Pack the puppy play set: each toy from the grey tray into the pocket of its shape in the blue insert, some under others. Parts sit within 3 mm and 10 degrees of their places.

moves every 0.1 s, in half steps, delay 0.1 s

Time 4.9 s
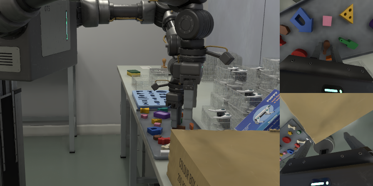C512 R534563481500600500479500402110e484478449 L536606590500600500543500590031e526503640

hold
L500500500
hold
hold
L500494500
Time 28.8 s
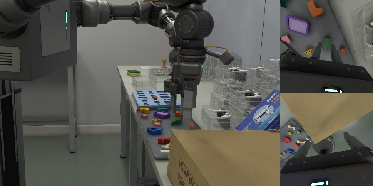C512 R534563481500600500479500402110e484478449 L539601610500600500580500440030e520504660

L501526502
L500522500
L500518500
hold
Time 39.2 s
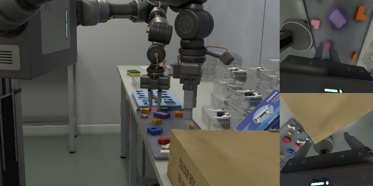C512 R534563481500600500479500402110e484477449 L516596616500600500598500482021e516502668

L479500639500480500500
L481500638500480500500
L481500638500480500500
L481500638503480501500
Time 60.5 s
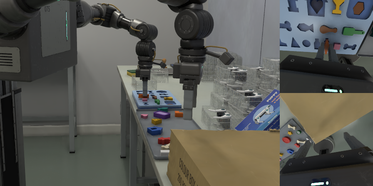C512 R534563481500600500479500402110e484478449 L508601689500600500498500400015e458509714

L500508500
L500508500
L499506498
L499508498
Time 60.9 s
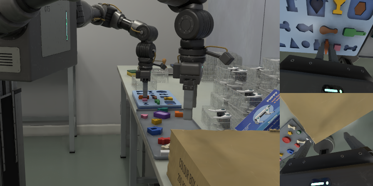C512 R534563481500600500479500402110e484478449 L508602688500600500498500400015e459509713

L500508500
L500506500500500500510
L500502500500498500506
hold
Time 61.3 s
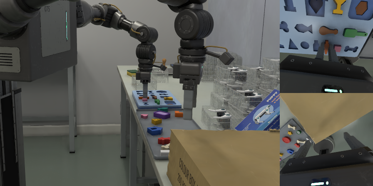C512 R534563481500600500479500402110e484478449 L508604688500600500498500400015e459509713

hold
hold
hold
hold
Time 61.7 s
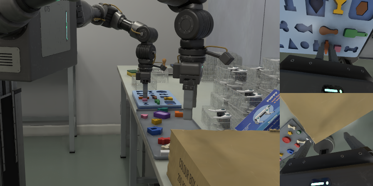C512 R534563481500600500479500402110e484478449 L508604688500600500499500400020e459509713

hold
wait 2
L500490500
L499480498
L498472494500502500500
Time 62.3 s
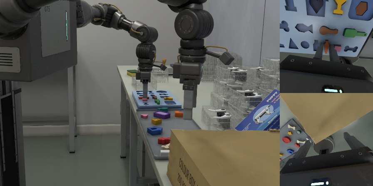C512 R534563481500600500479500402110e484478449 L508602688500600500499500400021e458509713

L502472485500502500515
L510480460500504500500
L517490430500508500500
L523498398501510502500
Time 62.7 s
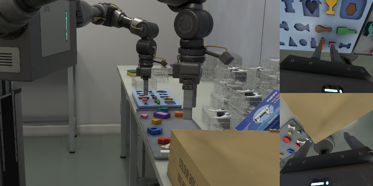C512 R534562481500600500479500402110e484478449 L510598681501600500496500400036e463507712

L530500375501512502500
L532500364498514501500e621476440
L533498361498514501500e624480426
L531498362500514500500e622482416
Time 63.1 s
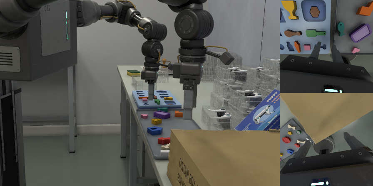C512 R534563481500600500479500402110e484477449 L516598654500600500487500401036e487503700

L530498360500514500500e618490402
L532498359497514499500e609488388
L532500359498514501500
L533500361500516500500
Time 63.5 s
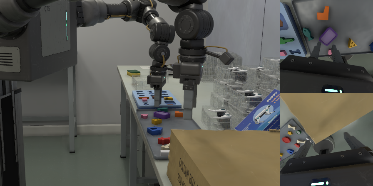C512 R534563481500600500479500402110e484478449 L522598626500600500477500403036e510501678

L531500362500514500500
L532498359499514498500
L532498359499514498500e553498367
L531498362500514500500e541500367
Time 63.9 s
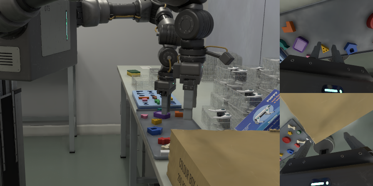C512 R534563481500600500479500402110e484478449 L529598598500600500467500406036e524501651

L534498360500514500500e532498364
L533500361499514498500e521500368
L532500359499516498500
L530500360500514500500
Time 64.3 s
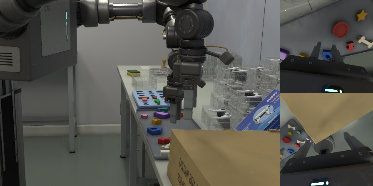C512 R534563481500600500479500402110e484478449 L535598569500600501457500410036e528502623

L533498361499514498500
L532500364497514499500
L530500372499514498500
L525500394499510498500
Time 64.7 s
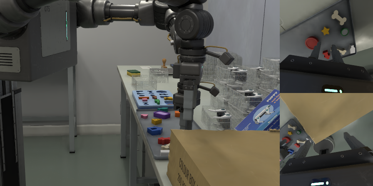C512 R534563481500600500479500402110e484478449 L542598541499600500449500414036e524504594

L518502420499508498500
L512506455
L507508481
L505508497
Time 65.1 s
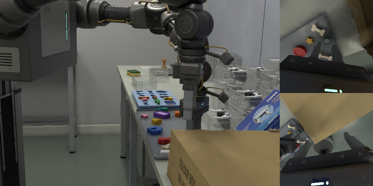C512 R534563481500600500479500402110e484478449 L544598530499600500446500416036e519505582

L503506501
hold
hold
L500498500500502500500
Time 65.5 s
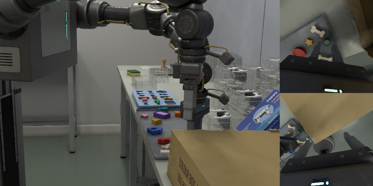C512 R534563481500600500479500402110e484478449 L544599530500600500446500416036e519507581

hold
hold
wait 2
L500510500
L500518500
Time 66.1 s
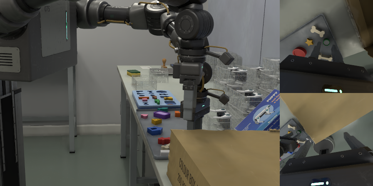C512 R534563481500600500479500402110e484478449 L544600530500600500445500416036e519507580

L499526498
L500528500
L498526501
L500518500
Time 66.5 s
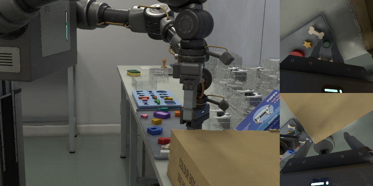C512 R534563481500600500479500402110e484478449 L544605530500600500445500416036e518511579

L500510500
L500506500500500500464
hold
L497500499
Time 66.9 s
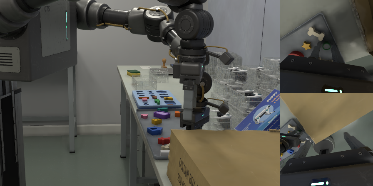C512 R534563481500600500479500402110e484478449 L545607530500600500445500416033e518512579

hold
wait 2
L500498500
L500492500
L500484500
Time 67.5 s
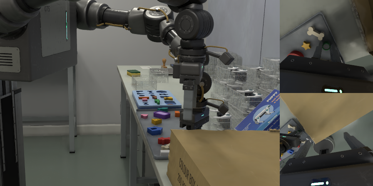C512 R534563481500600500479500402110e484478449 L544606530500600500445500416026e518511579

L499474503
L498464508
L496462524500498500500
L491466541500496500500
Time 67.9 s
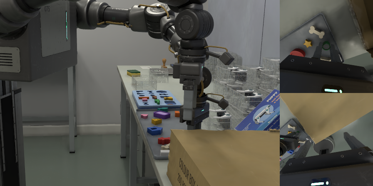C512 R534563481500600500479500402110e484478449 L544601531500600500445500416026e520507583

L484476572500494500500
L478486599500492500500e535476611
L472496624501492502500e533484631
L468498636499490503500e523488641
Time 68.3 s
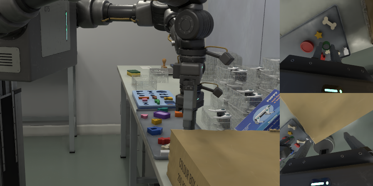C512 R534563481500600500479500402110e484478449 L541597547501600500449500414026e527502604

L466500640499490503500
L466502645501490502500
L467500642501490502500
L468500643501490502500
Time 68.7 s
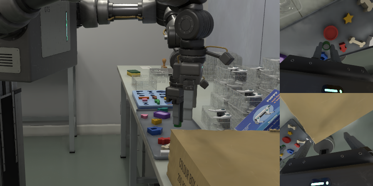C512 R534563481500600500479500402110e484478449 L534596575500600499455500411026e527501633

L465500647501490502500e469492638
L466502645501490502500
L465502643500488500500
L466502645500488500500
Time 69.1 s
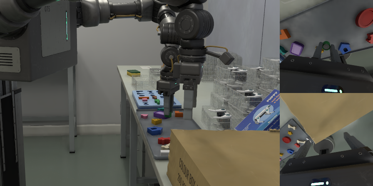C512 R534563481500600500479500402110e484478449 L527596604500600500462500408026e519500662

L466500645500490500500
L467500642501490502500
L467500642503490501500e400500618
L467500642503490501500e390500610
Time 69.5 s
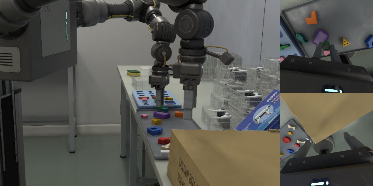C512 R534563481500600500479500402110e484478449 L521597634500600499469499405026e501501689

L467500642500490500500
L467500642500490500500
L467500642502490499500
L467500642503490501500
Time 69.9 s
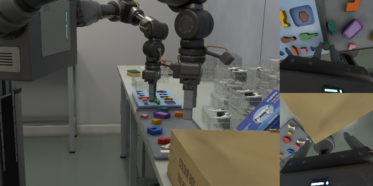C512 R534563481500600500479500402110e484478449 L514597663500600499476499403026e475504707

L468500641503490501500
L469500638500490500500
L472502624500490500500
L476504605502492499500
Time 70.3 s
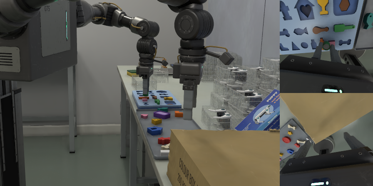C512 R534563481500600500479500402110e484478449 L507597691500600499483499402026e453509715

L486508575503494501500
L492512548503496501500
L499514524
L498512511
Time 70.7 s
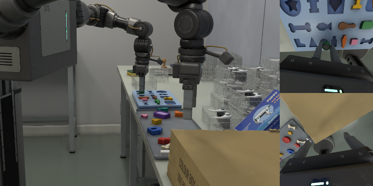C512 R534563481500600500479500402110e484478449 L504599705499600500486499401026e449510715

L499508503
L500506500
L502502499
hold
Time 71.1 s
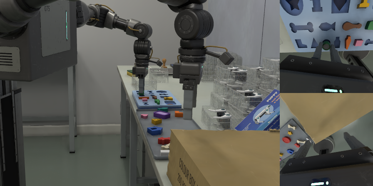C512 R534563481500600500479500402110e484478449 L504601706500600500486500401026e449510715

hold
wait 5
L502500499
hold
L502502499
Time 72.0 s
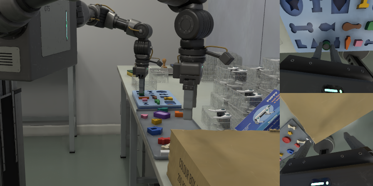C512 R534563481500600500479500402110e484478449 L504601706500600500486500401026e449509715

L500506500
L500508500
L500508500
L500506500
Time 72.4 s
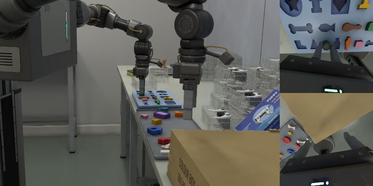C512 R534563481500600500479500402110e484478449 L504602706500600500486500401026e450509715

L498506501
L500506500
L500506500500500500510
L500502500500500500505
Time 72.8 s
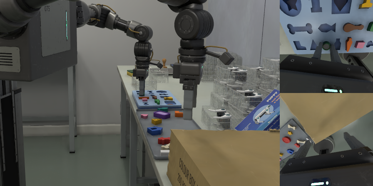C512 R534563481500600500479500402110e484478449 L504603706500600500486500401026e450509715

hold
hold
hold
hold
hold
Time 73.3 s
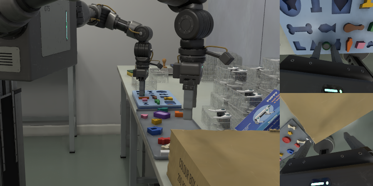C512 R534563481500600500479500402110e484478449 L504603706500600500486500401031e450509715

hold
L500490500
L499480498
L500472493
L504472483500502500523
L514480458500506500500
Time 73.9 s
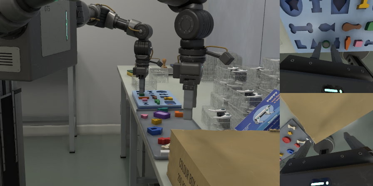C512 R534563481500600500479500402110e484478449 L504599705500600500486500401031e449509715

L523490428500510500500
L531498395500512500500
L539500374500514500500
L541500363500516500500
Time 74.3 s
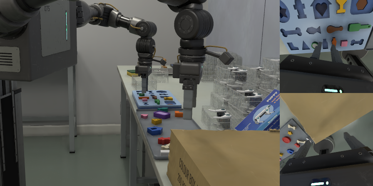C512 R534563481500600500479500402110e484478449 L509598689500600500479500402031e461507713

L541500363500516500500
L540500361498516501500
L540498361498516501500
L541498363498518501500e618492421
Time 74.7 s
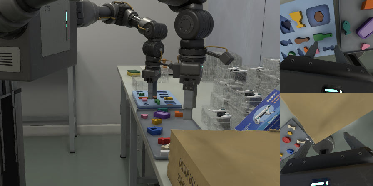C512 R534563481500600500479500402110e484478449 L518598661500600500468500405054e485506701

L542500360500518500500e619490408
L543500362499516498500e608492401
L542498360500516500500
L540498361500516500500
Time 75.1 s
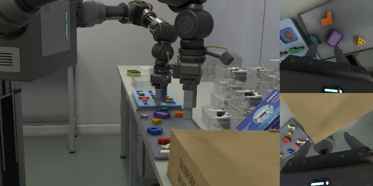C512 R534563481500600500479500402110e484478449 L526598633500600500457500410054e508505681

L542500360500518500500
L541500363497516499500
Re499500498 L541498363497516499500e556486368
L539498364500516500500e548476359
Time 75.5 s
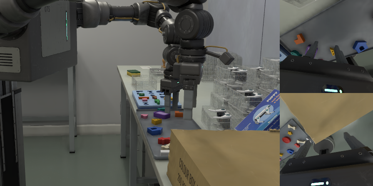C512 R534563481500600500479500402110e484478449 L535598604500600500447500415054e523505654

L541498363500516500500e536482354
L540500361499516498500
L543500362499518498500
L543498362499518498500
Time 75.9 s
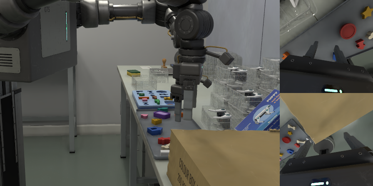C512 R534563481500600500479500402110e484478449 L543598576499600500438500422054e528503625

L541498363499516498500
L541500363499516498500
L539500371499516498500
L533502391499514498500
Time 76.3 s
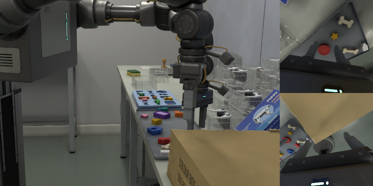C512 R534563481500600500479500402110e484478449 L552598548499600500429499430054e524505593

L525504420501510497500
L518506453
L509506480
L505506497
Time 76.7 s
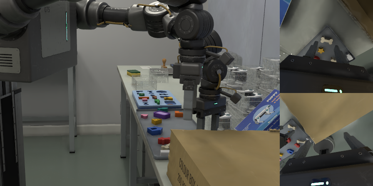C512 R534563481500600500479500402110e484478449 L556598533500600500425500434054e517509576

L500506500
L500504500
hold
hold
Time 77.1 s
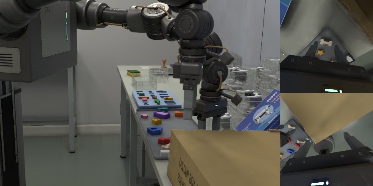C512 R534563481500600500479500402110e484478449 L556599533500600500425500434054e516510576

hold
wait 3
L500508500
L501518502
L501526502
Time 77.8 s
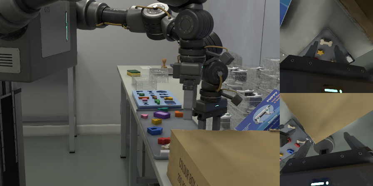C512 R534563481500600500479500402110e484478449 L556600533500600500425500434054e516511576

L501526502
L500524500
L500518500
L500510500
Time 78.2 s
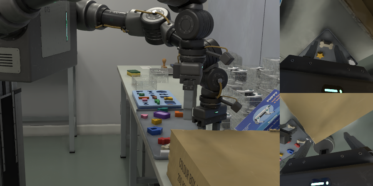C512 R534563481500600500479500402110e484478449 L556606533500600500425500434054e515515574

L500506500500502500460
L500502500500502500460
L500500500500500500460
L500500500500500500490
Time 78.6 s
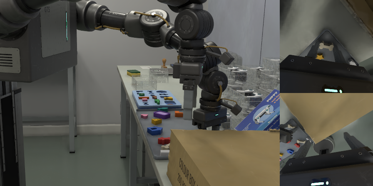C512 R534563481500600500479500402110e484478449 L556607533500600500424500435044e515515574

L500498500500500500490
L498494501500500500490
L498486501
L499474503
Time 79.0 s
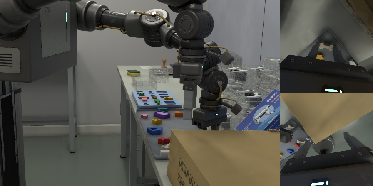C512 R534563481500600500479500402110e484478449 L556606533500600500424500435044e515514575

L499464506
L495460518500496500500
L486466535501492502500
L477474562499486503500
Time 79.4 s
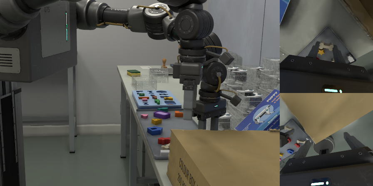C512 R534563481500600500479500402110e484478449 L555598536500600500426501433044e519508582

L470484588498482501500
L462492609500478500500e540474638
L457498622501474502500e529478640
L452500630501472502500
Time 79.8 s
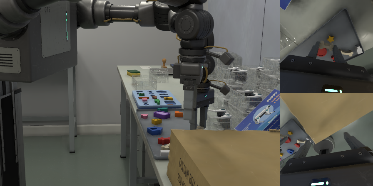C512 R534563481500600500479500402110e484478449 L548596557501600500437501422044e527503609

L450500631499472503500
L449502636499472503500
L451502635501472502500
L451502635501472502500
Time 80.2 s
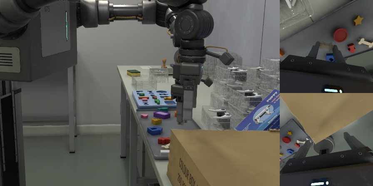C512 R534563481500600500479500402110e484478449 L538596583501600500453500412044e527503638

L451502635501472502500
L451500635501472502500e455494630
L451500633501472502500
L452500630500472500500
